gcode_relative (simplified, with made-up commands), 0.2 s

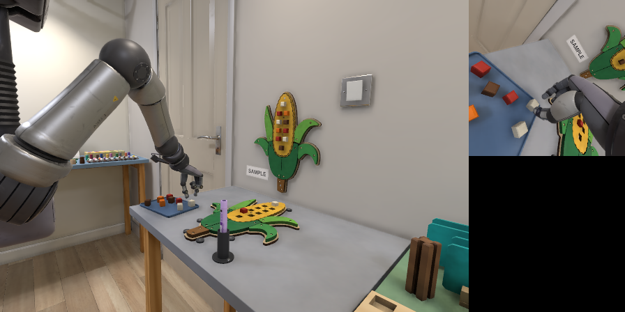R 502 14 49, 0 0 -100, 100 8 0, 11, tips 12 23 104, 13 57 105, 5 37 62, -8 34 55. Base. Camera 99 -676 286, 65 75 -13, 76 -65 2

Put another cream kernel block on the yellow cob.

G91 G1 X0.4 Y0.2 Z-2.9 A0.0 B0.0 C0.0 S11.6
